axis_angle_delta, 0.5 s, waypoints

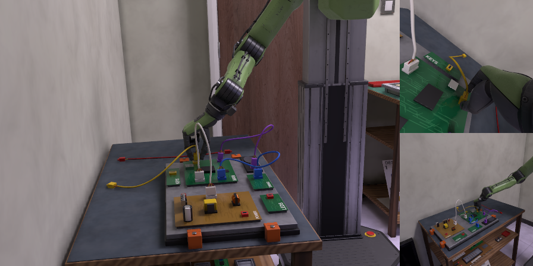R 394 -594 840, -4 -3 -100, 1 -100 3, 6, tips 14 32 124, 16 61 126, 7 44 66, -10 42 59. Base. Camera 1671 -613 1271, -96 3 -27, 4 100 -5

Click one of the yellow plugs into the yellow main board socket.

position: -6.9 -4.9 6.4; rotation: -0.31 0.95 0.05 19.1; gripper: 0.0; thumb: 0.3 2.1 -0.7; index: 0.4 -2.3 -0.9; middle: 0.0 0.1 -0.3; ring: 0.0 0.1 -0.2
base: 0.0 0.0 0.0
